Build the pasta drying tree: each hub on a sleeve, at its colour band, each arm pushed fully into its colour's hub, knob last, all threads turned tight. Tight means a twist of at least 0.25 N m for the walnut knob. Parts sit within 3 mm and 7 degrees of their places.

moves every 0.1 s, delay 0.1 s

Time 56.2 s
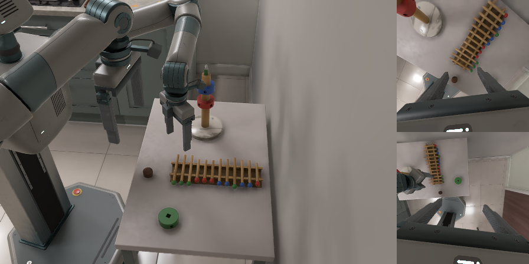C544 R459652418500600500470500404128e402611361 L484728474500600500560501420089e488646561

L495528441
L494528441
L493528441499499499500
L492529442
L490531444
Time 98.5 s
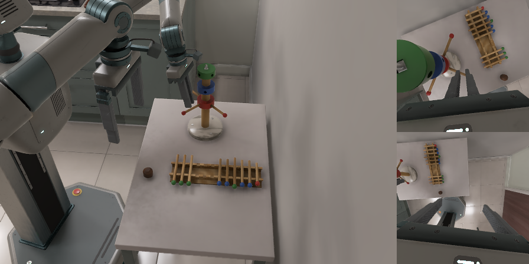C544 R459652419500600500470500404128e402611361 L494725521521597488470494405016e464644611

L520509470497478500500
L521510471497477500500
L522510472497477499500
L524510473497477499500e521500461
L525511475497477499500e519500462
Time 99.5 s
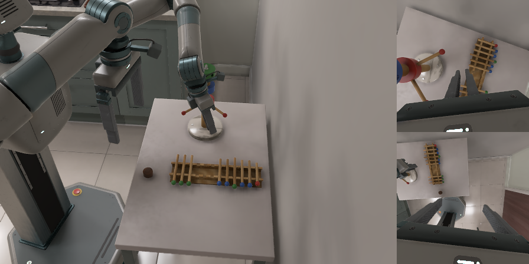C544 R459652419500600500470500404128e402611361 L515735497527596497537486408016e483643579

L527512479498477498500
L528512479498477498500e511508462
L528513480498477498500
L528513481498478497500
L528513481498478497500
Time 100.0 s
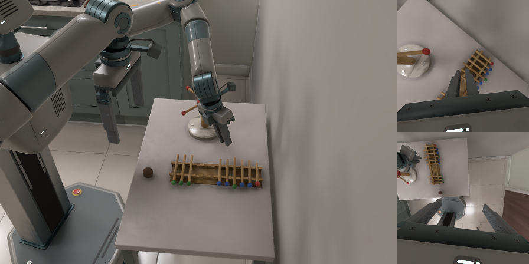C544 R459652418500600500470500405128e402611361 L528741488529596504566483427016e488646562

L528513482498478497500
L528514482498477497500
L528515483498477497500
L528516483499477497500
L527517484499478496500
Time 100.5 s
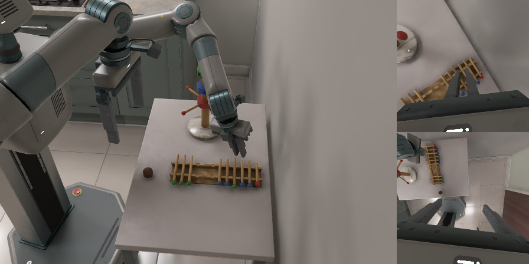C544 R459652418500600500470500404128e402611361 L540748480529595512586479454016e491653546

L526518485499478496500
L524520487499478496500
L519518491499481497500
L512515495500486497500
L505508499500492498500
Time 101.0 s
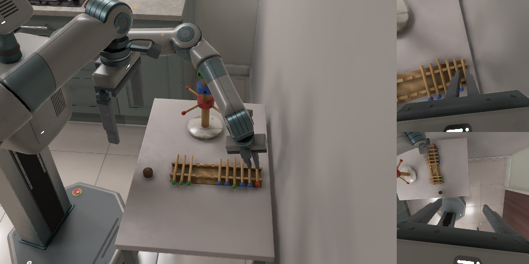C544 R459652418500600500470500404128e402611361 L552756473527594520596475485016e492664529

L501503500
hold
hold
hold
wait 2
L500499502
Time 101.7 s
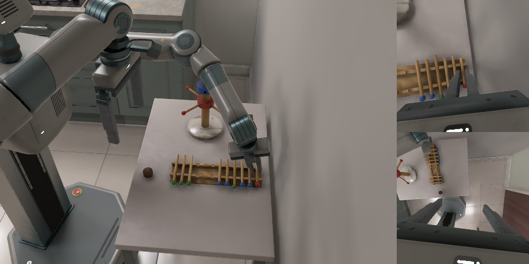C544 R459652418500600500470500405128e402611361 L553759473527594523596474492016e492667526

hold
L500499502
hold
hold
Le499497492
Le497490489
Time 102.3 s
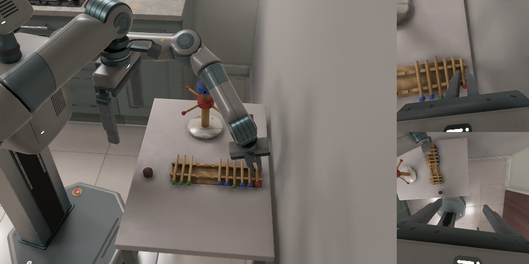C544 R459652418500600500470500405128e402611361 L553759473527594522596474492016e492667526

Le496486486
Le495485486
Le495486484
hold
Le497495490
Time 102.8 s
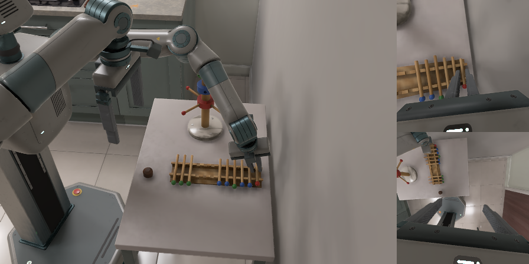C544 R459652418500600500470500404128e402611361 L553759473527593523596474492016e490660522

hold
hold
hold
L500501500
L500505500e502514501
L502512500e504524501
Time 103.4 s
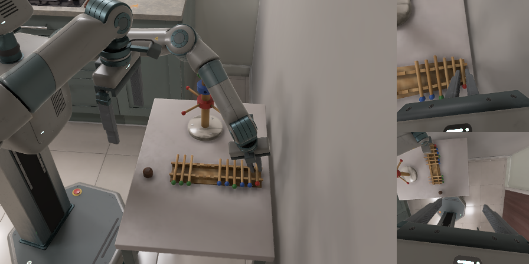C544 R459652418500600500470500404128e402611361 L553759473527594522596474492016e489658520

L503517501499499500500e505530503
L503517501e504528500
L502512500e502521500
L501506500e501515500
Le500508498
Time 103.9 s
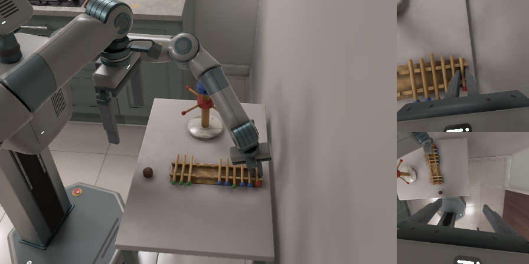C544 R459652418500600500470500405128e402611361 L555765473527594522596474493016e491666521

hold
L500498501500500500484
hold
hold
hold
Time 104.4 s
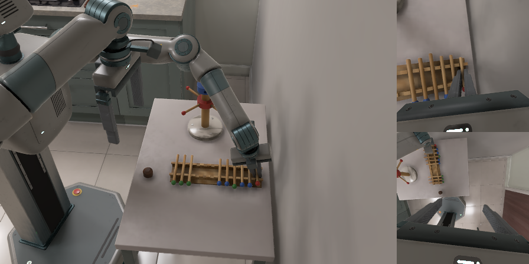C544 R459652418500600500470500405128e402611361 L555766472527594522596474493008e491667521

L499498501
L499493501
L499487501
L498478502
L496472505
L492471511500496500500
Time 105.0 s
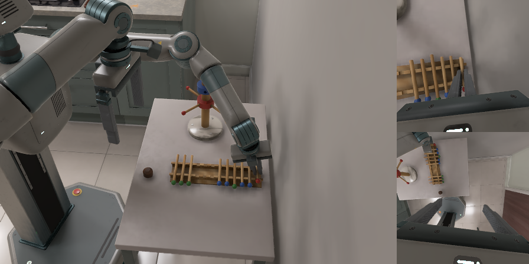C544 R459652418500600500470500404128e402611361 L555761473527594522596474493008e491665522

L488473518500492501500
L483478523500486502500
L481480525500481503500
L480481524500478503500
L479481523500477503500
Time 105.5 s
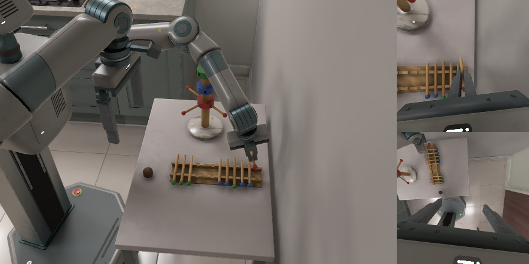C544 R459652418500600500470500404128e402611361 L549751481521594526596476510008e491656529

L479480522500477503500
L479479522500477503500
L479479522500477503500
L480478522499478503500
L482479522499478503500
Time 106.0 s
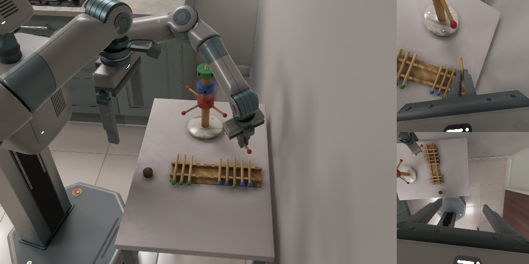C544 R459652418500600500470500404128e402611361 L541742490508595530588479543008e490650536

L483478523499477502500
L485479523499477502500
L485479524498477502500
L487480525498477502500
L489481527498477502500
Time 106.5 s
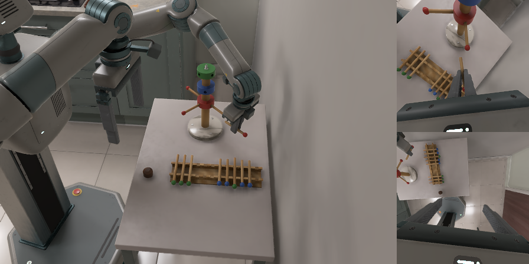C544 R459652418500600500470500404128e402611361 L534733500494596528569483570008e489644545

L490483528498477502500
L492485529498478502500e498502530
L493487530498478502500e498505531
L495489530498478502500
L496492531498477501500
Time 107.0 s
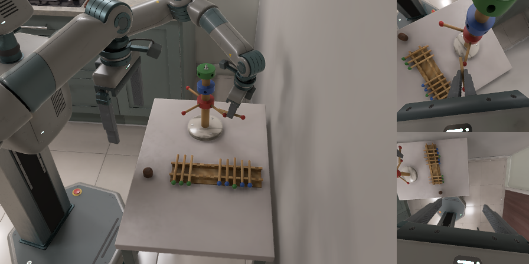C544 R459652419500600500470500405128e402611361 L531727512483596521542488590008e487642559

L498493530498477501500
L499495531498477500500
L500497531498478500500
L500499531498478500500
L500501531498478500500
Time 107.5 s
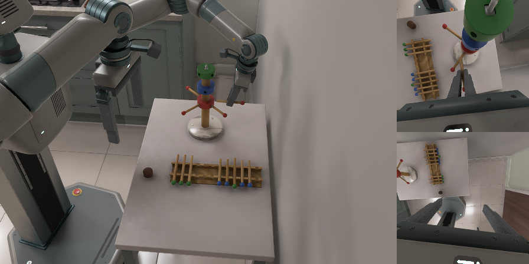C544 R459652419500600500470500404128e402611361 L530725525477597511509491599008e484643574

L501502531497477500500
L501503531497477500500e492516533
L501505530497477500500
L501507530498478499500
L501509529498478499500
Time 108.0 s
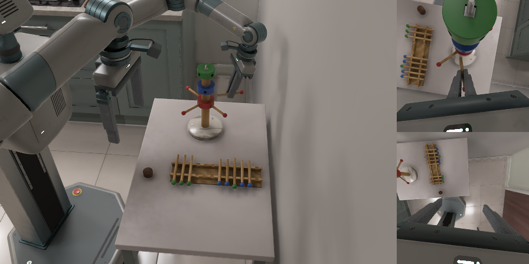C544 R459652419500600500470500404128e402611361 L531726539475597498474495597008e480647588

L501509529498478499500
L499511528498477499500
L496512526498478498500
L489513520498481498500
L483513511499486499500e484514527
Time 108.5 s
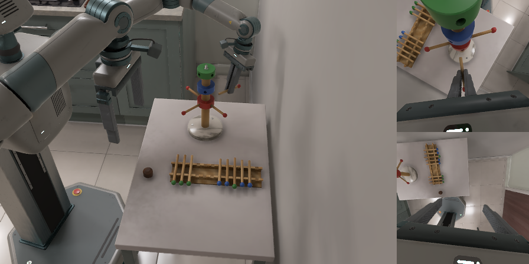C544 R459652419500600500470500404128e402611361 L531732551479597487444499583008e474651602

L481509502499492500500e490513518
L483504495500496500500e495510510
L490500494e499502502
Le501501499
L498498498
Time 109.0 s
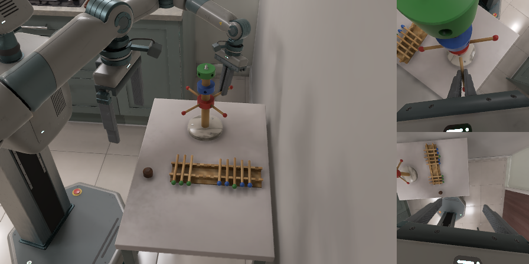C544 R459652419500600500470500405128e402611361 L525735552482597484435500576008e468655611

hold
hold
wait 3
L498498498
hold
hold
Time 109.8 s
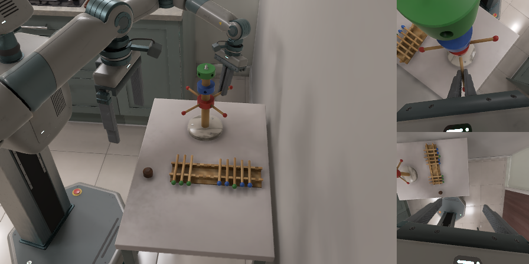C544 R459652419500600500470500404128e402611361 L525735552481597484435500576008e468655611

hold
L499499500
hold
L498499498
L497499497
L496499495
L495499495500501500500
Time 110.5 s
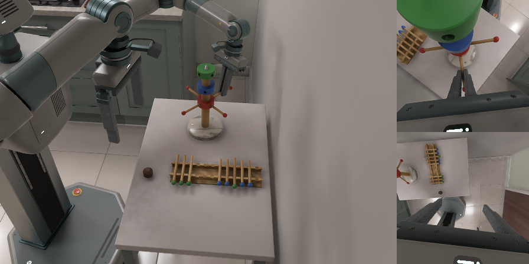C544 R459652419500600500470500404128e402611361 L525735551481597484435500576008e468655611

L493499494499501501500
L491499493499501502500
L489499491
L486499489
L484499487
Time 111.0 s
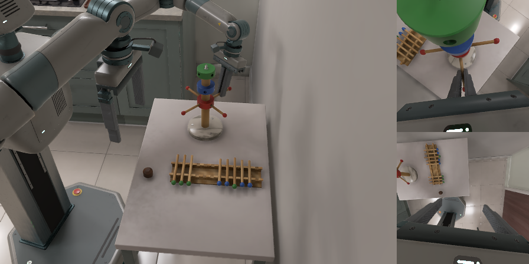C544 R460652419500600500470500404128e402611361 L523735550481597484436500577008e468655611

L483499487
L484499487
L485499488498501503500
L488499490
L489499491
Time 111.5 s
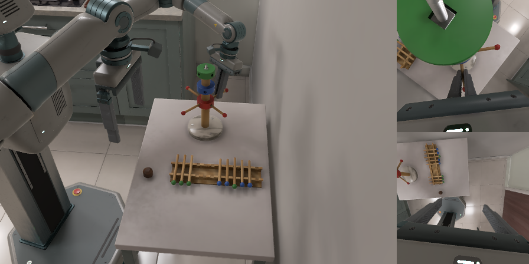C544 R459652419500600500470500404128e402611361 L520735547481597485436500577008e468655611

hold
hold
L494499495499500501500
L498499499500500500500
hold
L498499499500499500510
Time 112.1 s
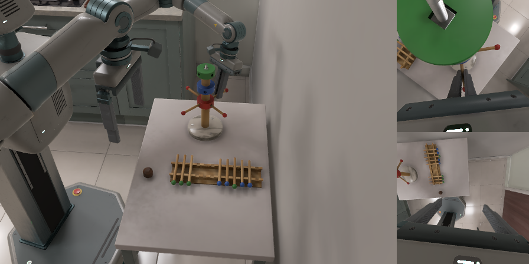C544 R459652419500600500470500405128e401611361 L520735547481597485436500577008e468655611

L498499499499499500508
hold
L500500501500500500500
L500498500
L500494500
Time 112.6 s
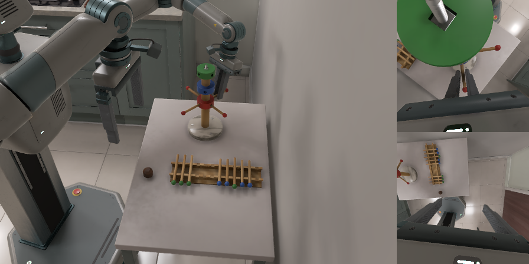C544 R459652419500600500470500405128e402611361 L520735547481597484436500577016e468655611

L501487500
L504478498
L508471492
L513468477501497499500e512481477
L518471461502494497500
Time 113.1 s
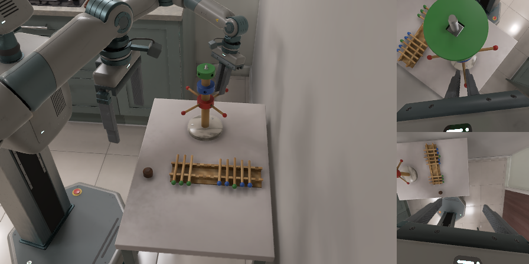C544 R459652419500600500470500405128e402611361 L522728546481597485436500577016e468653610

L518479447504490495500
L517489440506487494500
L511499437507485493500
L506508437508484493500
L500517439508483493500
